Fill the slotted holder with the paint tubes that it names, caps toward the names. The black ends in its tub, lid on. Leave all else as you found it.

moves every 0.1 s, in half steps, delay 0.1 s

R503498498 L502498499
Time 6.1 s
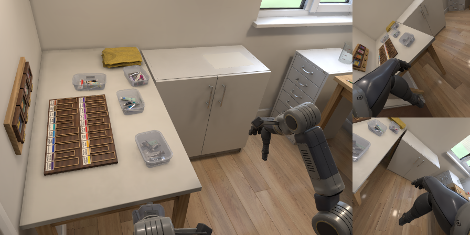C539 R584659409500600500488500599096t515488623i521606624m504606625r487607622l472604602e621663341 L501674334500600500512500401096t515512623i521394624m504394625r487393622l472396602e510682262

R502500499
Re502498499 L503500498e507500500
Re504496495 Le516498499
Re504494492 Le522494497
Re506492491 Le527492496
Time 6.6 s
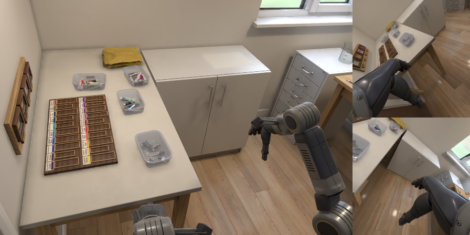C539 R584659410500600500488500599096t515488623i521606624m504606625r487607622l472604602e622662341 L501674334500600500512500401096t515512623i521394624m504394625r487393622l472396602e513682261

Re508490490 L502500499e532490498
R503500498e508488487 Le539488498
Re510486486 Le545486499
Re510482486 Le547484502
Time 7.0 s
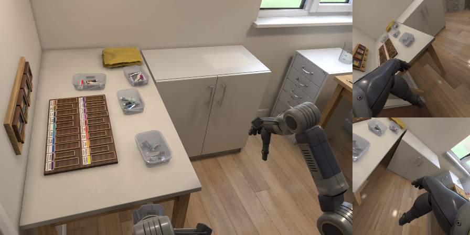C539 R584659409500600500488500599096t515488623i521606624m504606625r487607622l472604602e624659338 L501674334500600500512500401096t515512623i521394624m504394625r487393622l472396602e521679261

Re510482486 Le552484506
Re510480486 Le558484514
Re512480485 Le563484525
Re510478486 Le562482528
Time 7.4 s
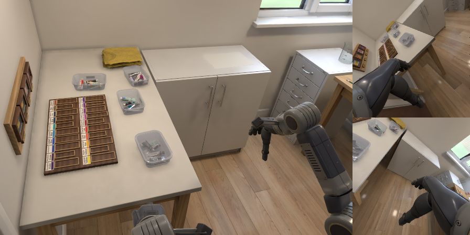C539 R584659409500600500488500599096t515488623i521606624m504606625r487607622l472604602e626655335 L501674334500600500512500401096t515512623i521394624m504394625r487393622l472396602e534676264

Re510478486 Le558478526
Re508478487 Le552476523
Re508480490 Le545476520
Re507482493 Le536478517
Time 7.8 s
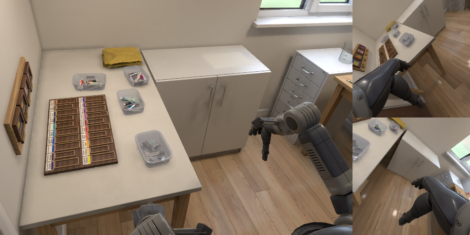C539 R584659409500600500488500599096t515488623i521606624m504606625r487607622l472604602e628650332 L501674334500600500512500401096t515512623i521394624m504394625r487393622l472396602e546670269

Re506486494 L502496499e525480512
R502496499 Le517484508
hold
hold
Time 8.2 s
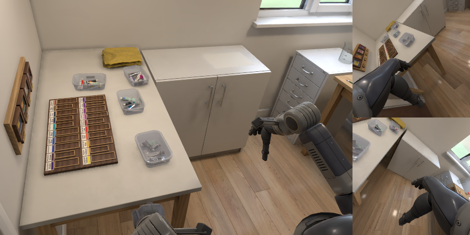C539 R584659409500600500488500599096t515488623i521606624m504606625r487607622l472604602e629648331 L501674334500600500512500401096t515512623i521394624m504394625r487393622l472396602e550667271

R502498496
hold
hold
hold
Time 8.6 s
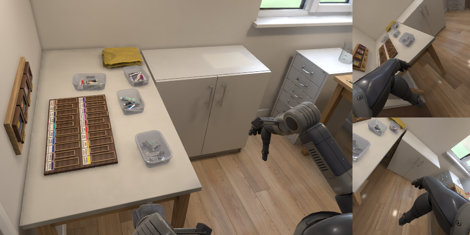C539 R584659409500600500488500599096t515488623i521606624m504606625r487607622l472604602e629648331 L501674334500600500512500401096t515512623i521394624m504394625r487393622l472396602e550667271

B502499501
B507497502
L503498498 B513494503
B519491504
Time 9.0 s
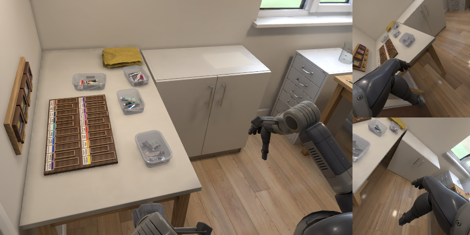C539 R584658411500600500488500599096t515488623i521606624m504606625r487607622l472604602e630648334 L501674336500600500512500401096t515512623i521394624m504394625r487393622l472396602e551667274

B524489505
B529486506
B534484508
B539482509
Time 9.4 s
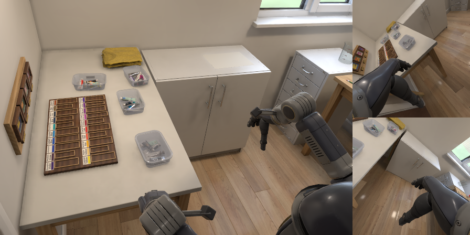C539 R585659423500600500486500599096t515488623i521606624m504606625r487607622l472604602e632648343 L504674346500600500514500401096t515512623i521394624m504394625r487393622l472396602e554667282

B543480510
B547478511
B551477512
B554476512
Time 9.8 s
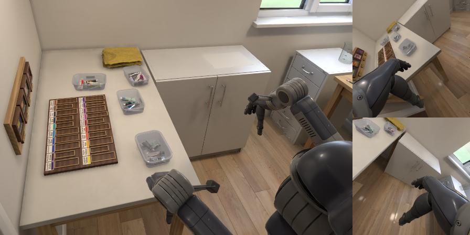C539 R587659445500600500483500598096t515488623i521606624m504606625r487607622l472604602e637648370 L509674365500600500517500402096t515512623i521394624m504394625r487393622l472396602e561667305

B557474513
B559473514
B560472514
B561472514
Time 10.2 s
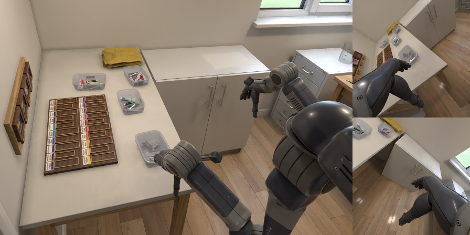C539 R588659468500600500479500598096t515488623i521606624m504606625r487607622l472604602e640648390 L512674385500600500521500402096t515512623i521394624m504394625r487393622l472396602e566667324

B562472514
B562472514
B562472514
B561472514
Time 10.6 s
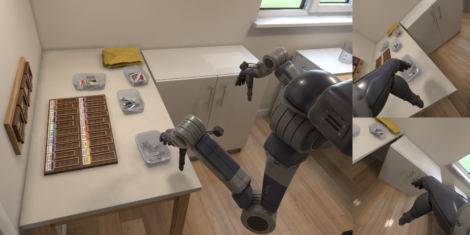C539 R588659495500600500475500597096t515488623i521606624m504606625r487607622l472604602e643648420 L516674410500600500525500403096t515512623i521394624m504394625r487393622l472396602e573667350

B559473514
B556474513
B554475512
B551476512
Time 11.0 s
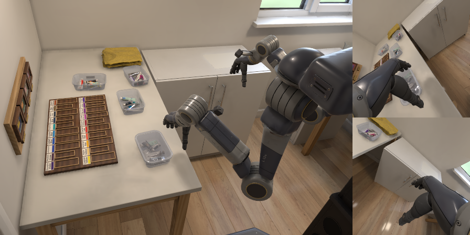C539 R587659524500600500471500596096t515488623i521606624m504606625r487607622l472604602e645648455 L519674435500600500529500404096t515512623i521394624m504394625r487393622l472396602e579667382

B547478511
B543480510
B539482509
B535484508
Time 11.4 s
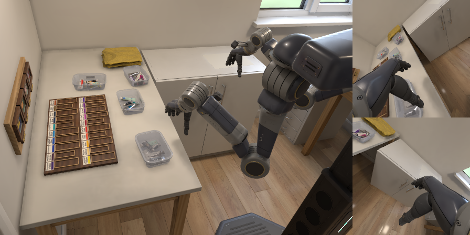C539 R585659544500600500467500595096t515488623i521606624m504606625r487607622l472604602e646648477 L520674453500600500533500405096t515512623i521394624m504394625r487393622l472396602e582667402

B530487507
B524489506
B518491504
B513494503
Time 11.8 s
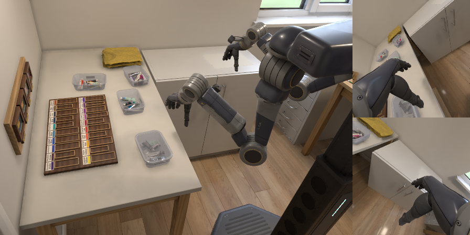C539 R584659555500600500466500594096t515488623i521606624m504606625r487607622l472604602e646648489 L521674463500600500534500406096t515512623i521394624m504394625r487393622l472396602e583667413

B508497502
hold
B504499504
B509499509
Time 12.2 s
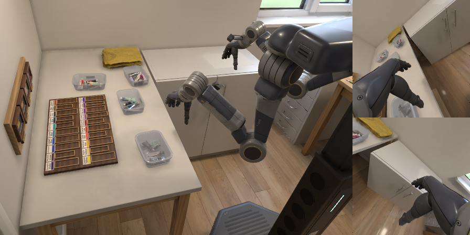C539 R583659557500600500465500594096t515488623i521606624m504606625r487607622l472604602e646648491 L520674464500600500535500406096t515512623i521394624m504394625r487393622l472396602e583667415

B516498515
B522498520
B527498526
B532497531
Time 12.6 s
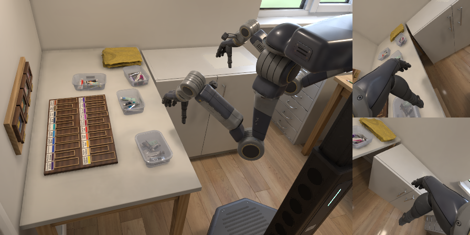C539 R572659562500600500460500591096t515488623i521606624m504606625r487607622l472604602e639648501 L516674466500600500540500409096t515512623i521394624m504394625r487393622l472396602e581667420

B536497535
B541497539
B545497544
B549497548
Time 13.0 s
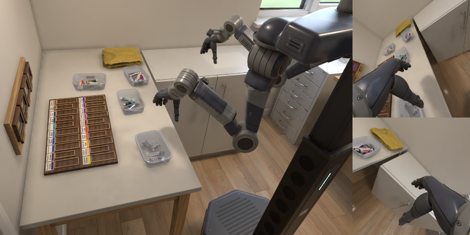C539 R551658570500600500449500586096t515488623i521606624m504606625r487607622l472604602e624648517 L506673467500600500551500414096t515512623i521394624m504394625r487393622l472396602e576667430

B552497550
B555497553
B557497555
B559496557
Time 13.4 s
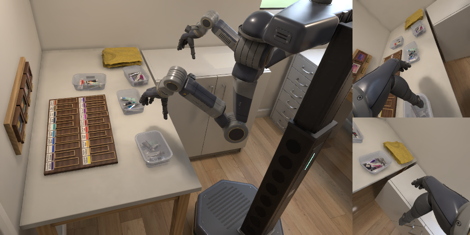C539 R524659575500600500437500578096t515488623i521606624m504606625r487607622l472604602e607648531 L494674468500600500563500422096t515512623i521394624m504394625r487393622l472396602e570667439

B561496559
B562497560
B562497559
B561497559
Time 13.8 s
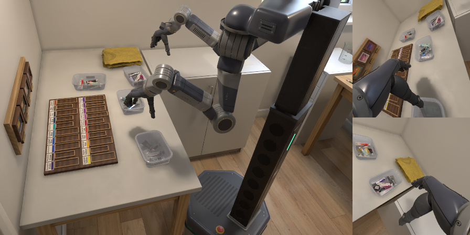C539 R490659577500600500424500565096t515488623i521606624m504606625r487607622l472604602e580648548 L480673466500600500576500435096t515512623i521394624m504394625r487393622l472396602e560667451

B560497559
R503498498 B559497557
B557496555
B555496553
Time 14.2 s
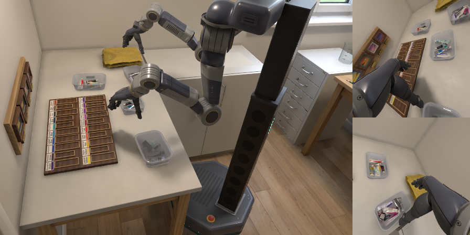C539 R452659572500600500413500549096t515488623i521606624m504606625r487607622l472604602e542648562 L464674461500600500587500451096t515512623i521394624m504394625r487393622l472396602e543667463

B552497550
B549497547
B545497544
B540497540
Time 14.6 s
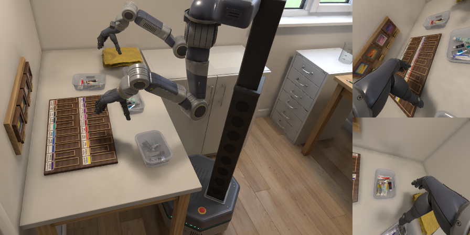C539 R425659563500600500407500536096t515488623i521606624m504606625r487607622l472604602e515648567 L453674455500600500593500464096t515512623i521394624m504394625r487393622l472396602e532667469

B536497535
B531498530
B526498525
B521498520
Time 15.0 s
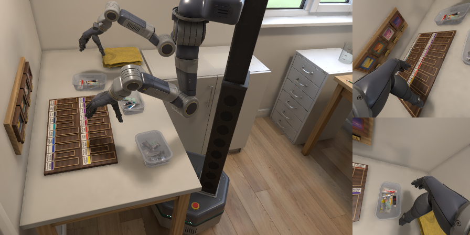C539 R408659555500600500404500527096t515488623i521606624m504606625r487607622l472604602e498648567 L446674450500600500596500473096t515512623i521394624m504394625r487393622l472396602e523667472

B516498515
B510499510
hold
hold
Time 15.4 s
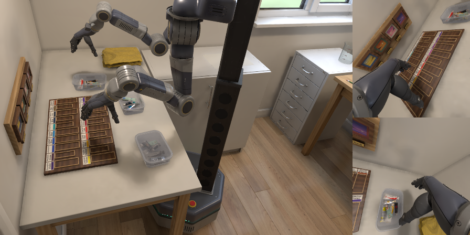C539 R402659552500600500403500524096t515488623i521606624m504606625r487607622l472604602e492648567 L444674449500600500597500476096t515512623i521394624m504394625r487393622l472396602e521667473

hold
hold
hold
hold
